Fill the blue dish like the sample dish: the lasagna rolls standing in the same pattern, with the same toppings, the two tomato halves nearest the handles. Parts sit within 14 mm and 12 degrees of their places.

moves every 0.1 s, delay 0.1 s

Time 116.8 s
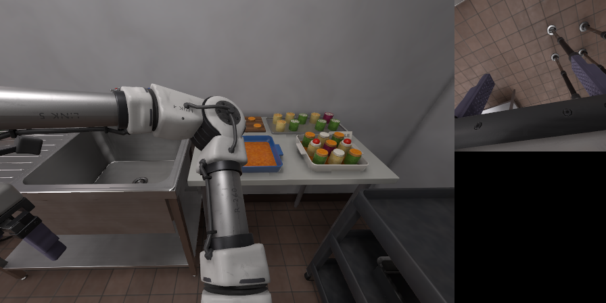C538 R421575283500600501599500485110e496545327 E509537

hold
B503500498
B511501495
B521502489
B532503484
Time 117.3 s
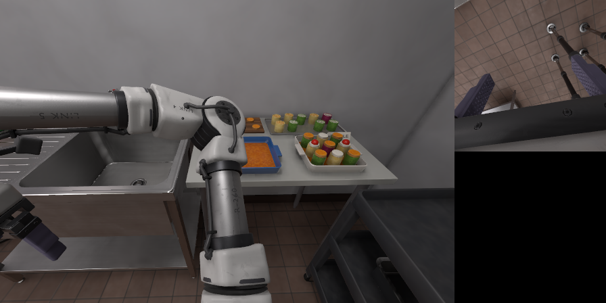C538 R421575284500600501599500485110e496545328 E509537

B542503478
B550504474
B557504471
B562505468
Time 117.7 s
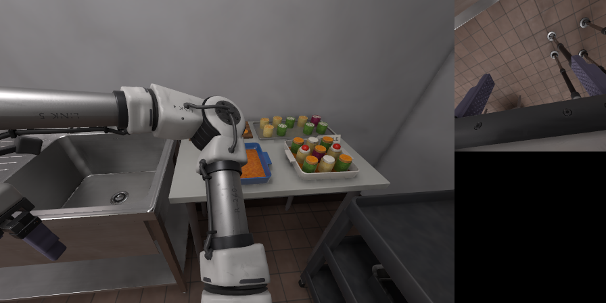C538 R421575284500600501599500485110e494545324 E509537

B566505466
B567505465
B567504465
B566504466
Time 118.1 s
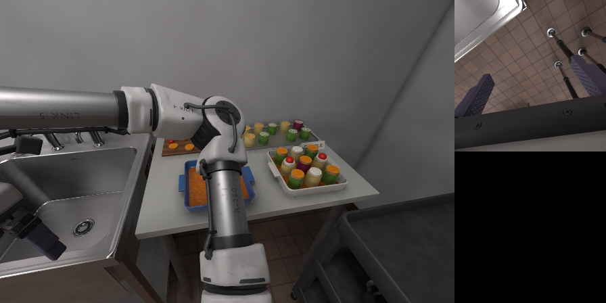C538 R421575283500600500599500485110e494545324 E509537

B563504468
B558504471
B551504474
B542503478
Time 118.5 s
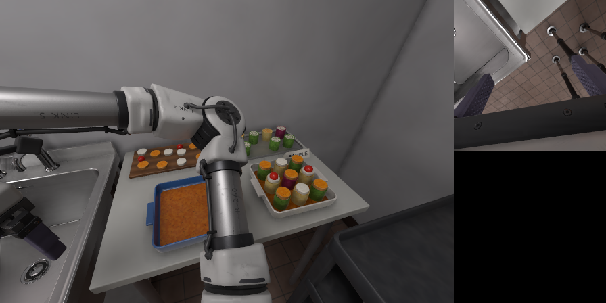C538 R421575283500600500599500485110e494545324 E509537

B533503482
B524502487
B513501493
hold
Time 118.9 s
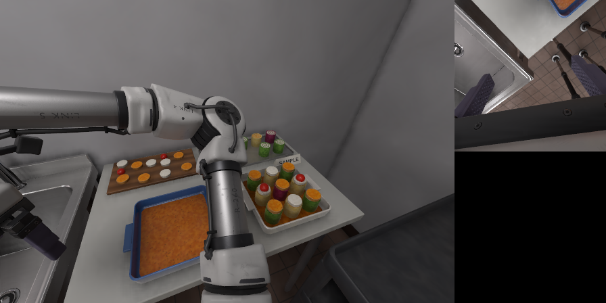C538 R421575283500600500599500485110e495545326 E509537

hold
hold
hold
hold
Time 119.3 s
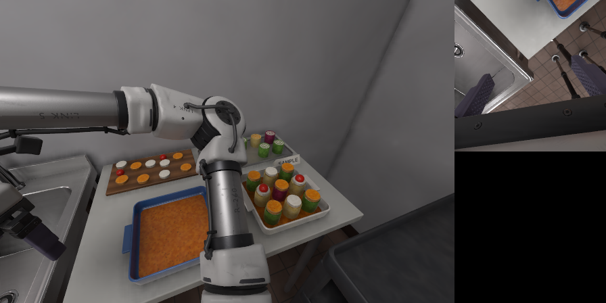C538 R421575283500600501599500485110e496545327 E509537

hold
E501501
E514509
E536522
E552532
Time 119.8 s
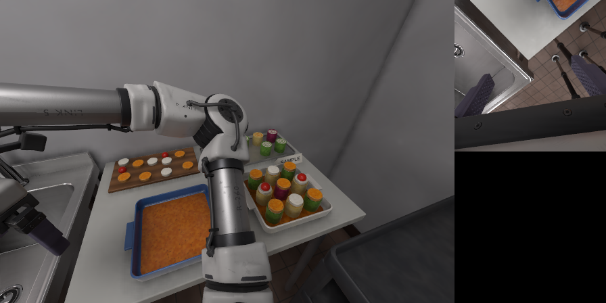C539 R423574286500600500598500482110e498545327 E511538

E550531
hold
hold
hold
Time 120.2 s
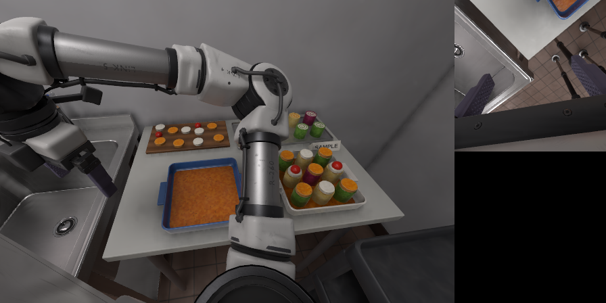C546 R435572300500600500593500464110e517542327 E521545

hold
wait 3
B502500497
B508502486
B519504469
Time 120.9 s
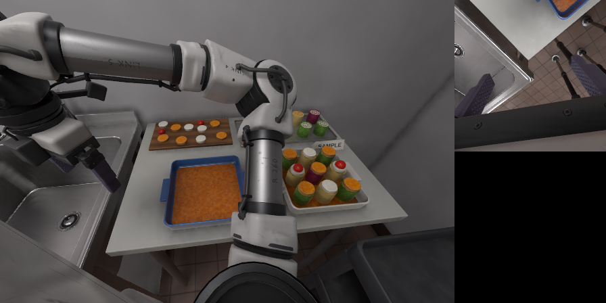C546 R436572301500600501593500463110e518542327 E522545

B529505453
B537505442
B541506436
B541506435
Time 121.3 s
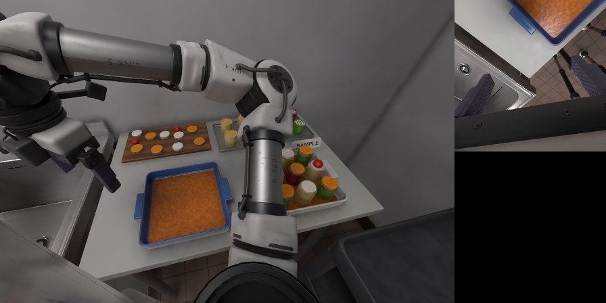C546 R436572301500600501593500463110e518542327 E522545

B538506440
B532505449
B523504462
B513502478
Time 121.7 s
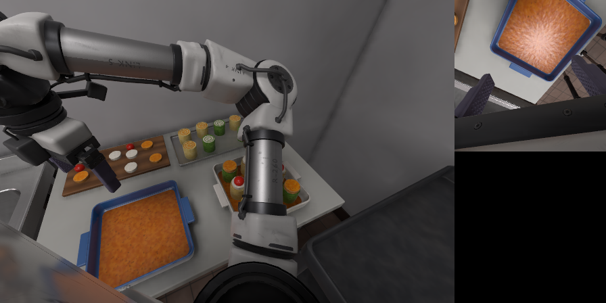C546 R435572301500600500593500463110e518542327 E522545

hold
hold
hold
hold
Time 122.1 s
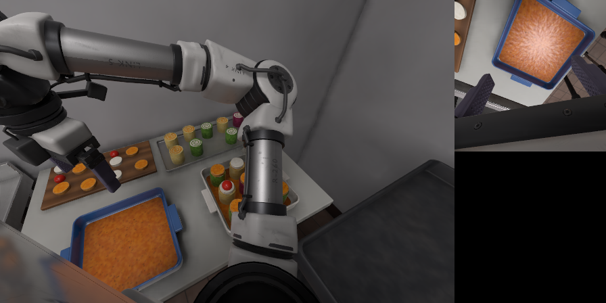C546 R435572301500600500593500463110e518542327 E522545

hold
hold
hold
R503504511500501500460
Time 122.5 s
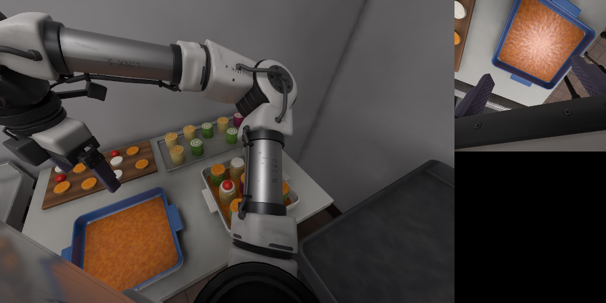C546 R436572301500600501593500463110e518542327 E522545

R507509523499502500460
R511514535499502500460
R513517543500503500500
R514518546501503500467e523509499
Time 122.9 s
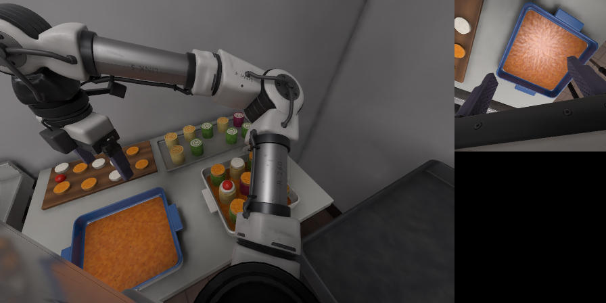C546 R438575310500600499592500461099e522547328 E522545

R515518546501503500500e524500494
R515517546500503500500
R514518546500503500500
R513520547501503500500
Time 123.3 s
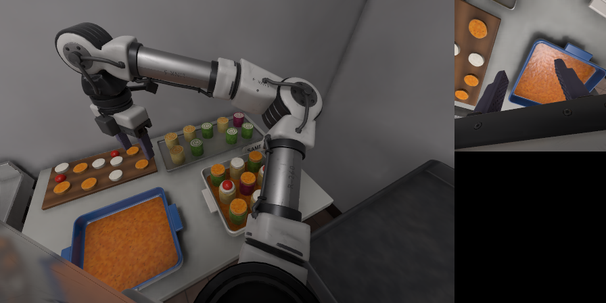C546 R445584332500600499590500456066e532550328 E522545

R513521545501504500500
R514523543500504500500e509501497
R513525542500503500500e507499497
R512529540501502500500
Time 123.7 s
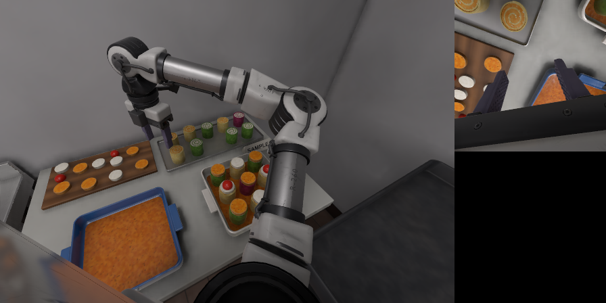C546 R451593352500600499587499451066e536554328 E522545

R510534534501502500500
R507534523
R503529513
R501517505
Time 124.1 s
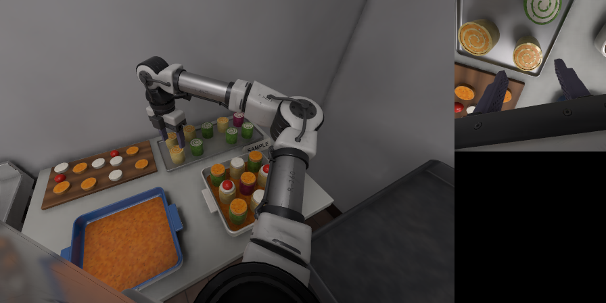C546 R455607365500600500586499449066e537560329 E522545

R500506501
hold
hold
hold
hold
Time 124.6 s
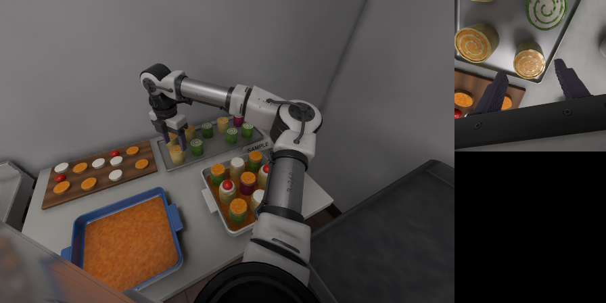C546 R455610365500600500586500449066e537562329 E522545

R500509500
R500518500
R500521501
R499519501
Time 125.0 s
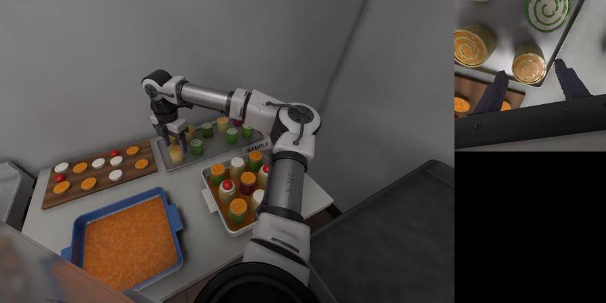C546 R455615365500600500586500449066e538564330 E522545

R499513500
R500507500
hold
R500501500
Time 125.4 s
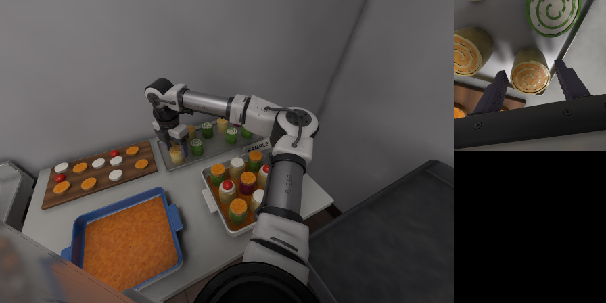C546 R455620366500600500586500449066e538567330 E522545

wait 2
R500501500500500500497
R500503500
hold
R500501500500500500497
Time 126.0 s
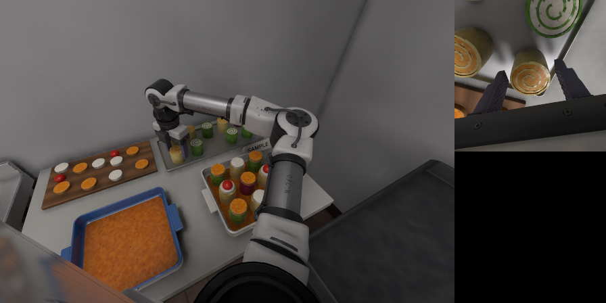C546 R455620366500600500586500449064e538567330 E522545

R500500500500500500497
R500500500500500500497
R500500500500500500497
R500500500500500500497
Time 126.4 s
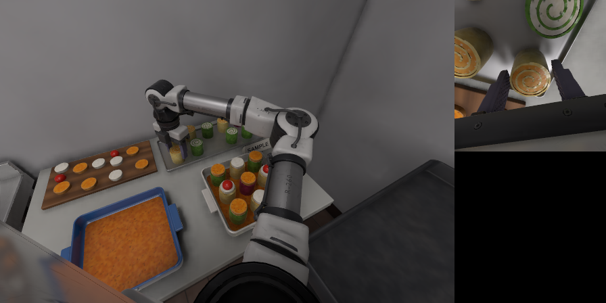C546 R455621366500600500586500449058e538568330 E522545

R500500500500500500497
R500500500500500500497
R500500500500500500497
R500500500500500500497
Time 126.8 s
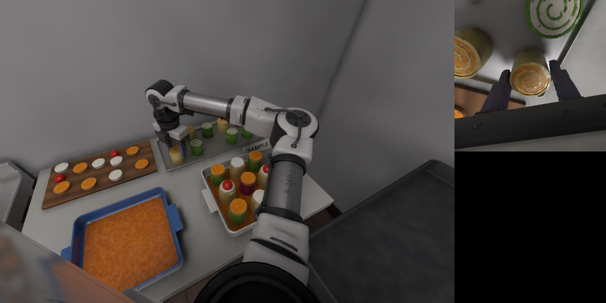C546 R455621366500600500586500449052e538568330 E522545

R500500500500500500497
R500500500500500500497
hold
hold
R500500500500500500497
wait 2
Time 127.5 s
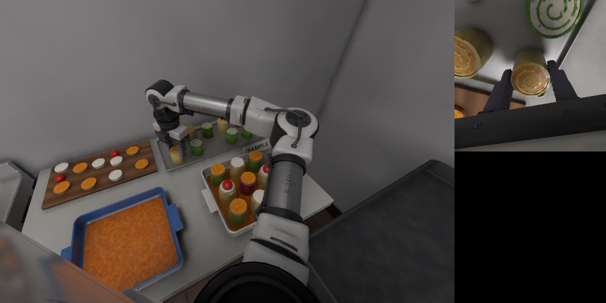C546 R455621366500600500586500449047e538568330 E522545

R500500500500500500497
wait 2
R499489498
R497478494500500500497
R492472481
R487473466
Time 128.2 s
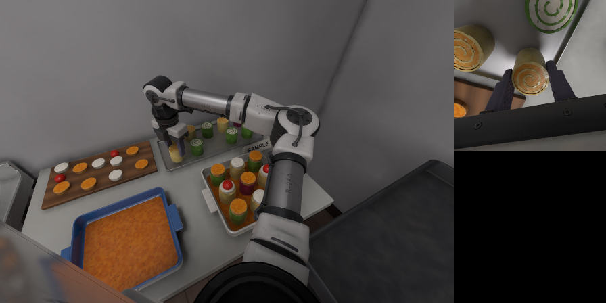C546 R454616365500600500586500449044e538565330 E522545

R482480456
R480488451500500500497
R479494449
R479497448
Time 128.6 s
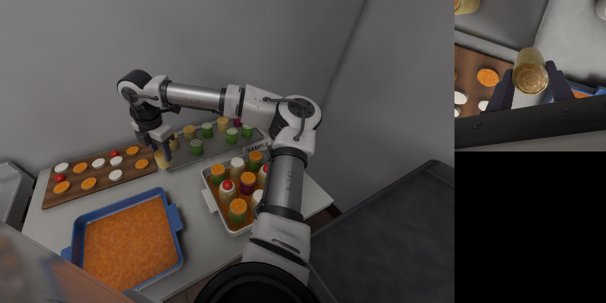C546 R447608347500600501586500449043e536559329 E522545

R479498448
R480499448
R479500448
R479500448499500500497
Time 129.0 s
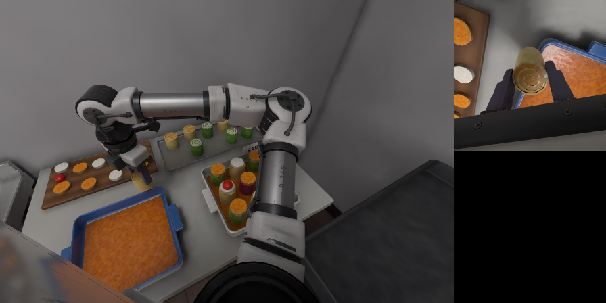C546 R439607327500600501586500449042e529555330 E522545

R479500449
R479500449
R479500449
R480502450e461495500
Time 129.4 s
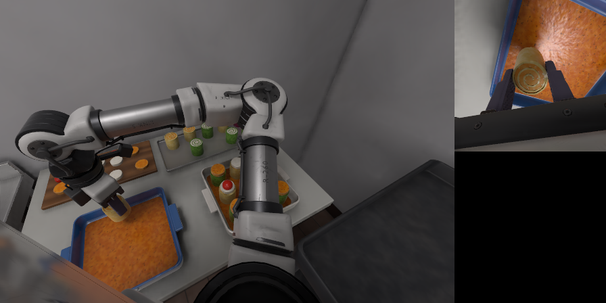C546 R429607302501600500586500449042e515551331 E522545

R483505457e462509503
R487507468e469515504
R493504483
hold
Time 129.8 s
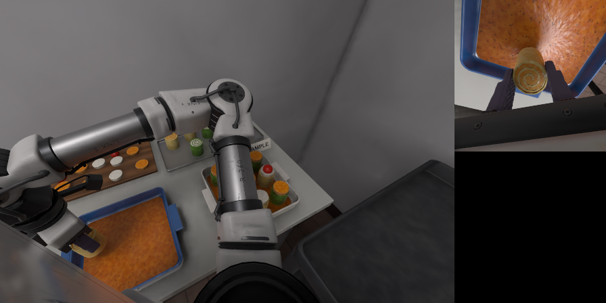C546 R422610284500600500586500449041e499553331 E522545

hold
R500500500
R499501500
R500509500
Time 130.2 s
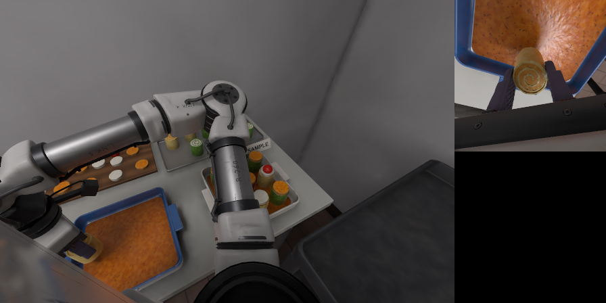C546 R421610282500600500586500449041e498553331 E522545

R500516501
R501518501
R501516501
R500511501
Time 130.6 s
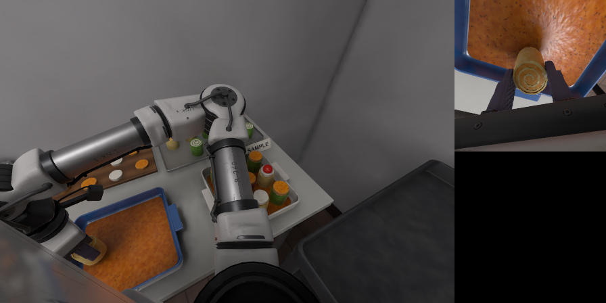C546 R421615283500600500586500449041e497556332 E522545

R500506501
R500503500
hold
hold
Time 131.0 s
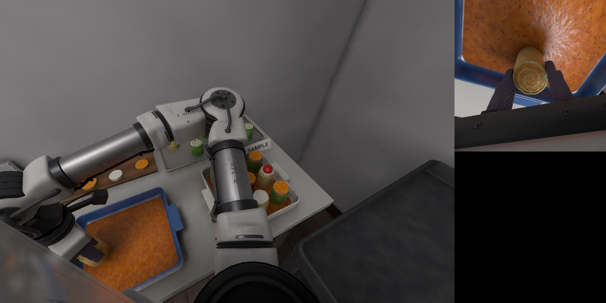C546 R421619283500600500586500449041e497557333 E522545

R500501500500500500525
hold
hold
hold
hold
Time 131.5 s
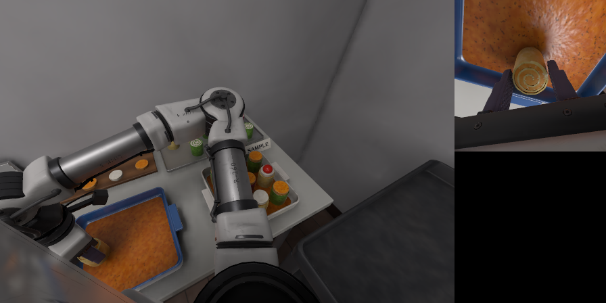C546 R421619283500600500586500449055e497557333 E522545

hold
hold
hold
R502488504
R506477511
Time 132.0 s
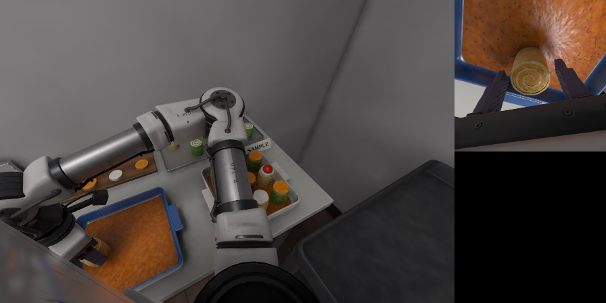C546 R421619283500600500586500449066e497557333 E522545

R514475526
R521481539
R525488547
R526493548
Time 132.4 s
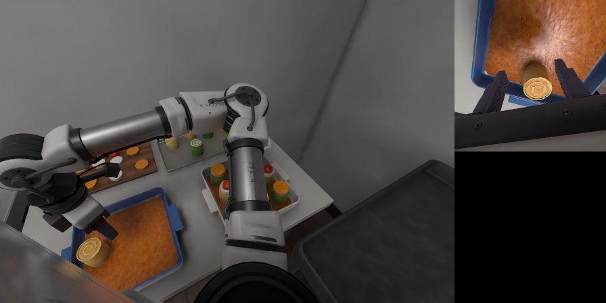C546 R428609296500600500586500449066e509555333 E522545

R526497549
R527499549
R527500549
R526500549
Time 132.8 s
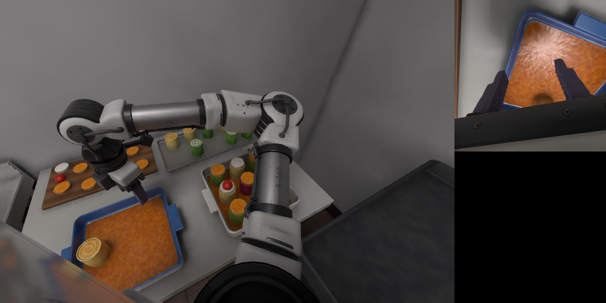C546 R440608317500600500586500449066e527559331 E522545

R526500549e528511494
R527500549e524511494
R526500549
R526501549
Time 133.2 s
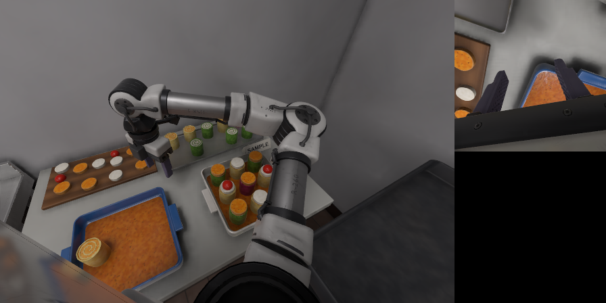C546 R451608338500600499586500449066e539563329 E522545

R526501549
R527501549
R527502549
R526503548
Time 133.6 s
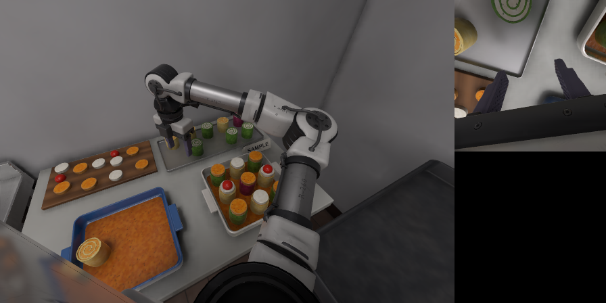C546 R461608357500600499586499449066e545566327 E522545

R521505541
R516507530
R508505516
hold
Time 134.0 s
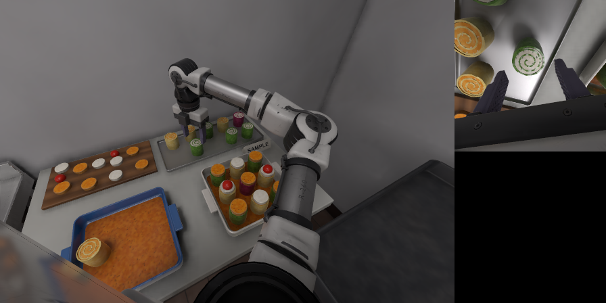C546 R471610375500600499586499449066e546567327 E522545

R499500500
hold
R500500500
hold
R500505500500500500497
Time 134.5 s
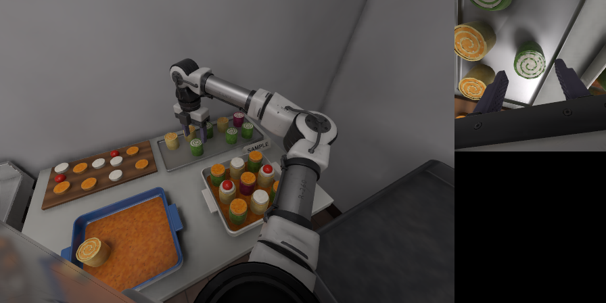C546 R471610376500600500586500449066e546568327 E522545

R500514500
R500520500
R500520500
R499516500500500501497
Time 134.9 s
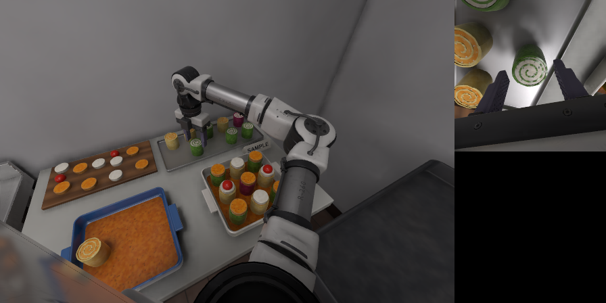C546 R471616376500600500586500449063e546570327 E522545

R500512500
R500508500500500500497
hold
R500500500500500500497
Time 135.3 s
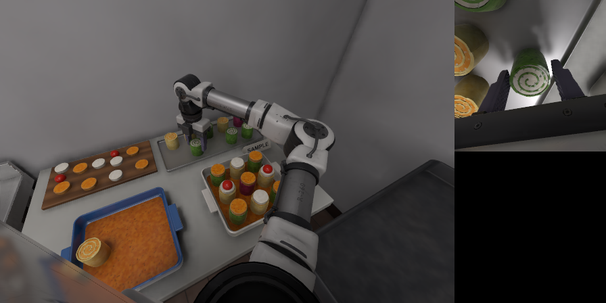C546 R471621376500600500586500449057e547573327 E522545

hold
R500500500500500500497
hold
R500500500500500500497
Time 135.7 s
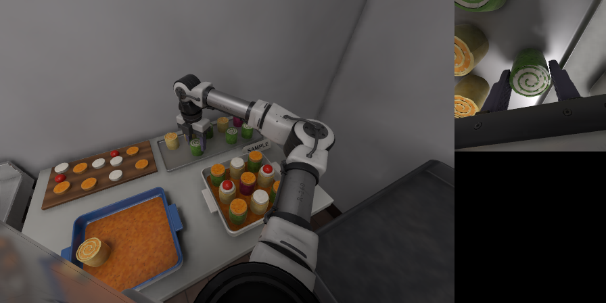C546 R471621376500600500586500449051e547573327 E522545

hold
R500500500500500500497
hold
hold
R500500500500500500497
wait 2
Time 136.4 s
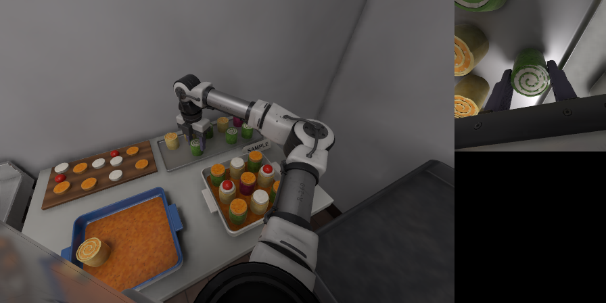C546 R471621376500600500586500449046e547573327 E522545

R500489499500500500497
R499477497
R495468488500499500500
R491465477500498500497
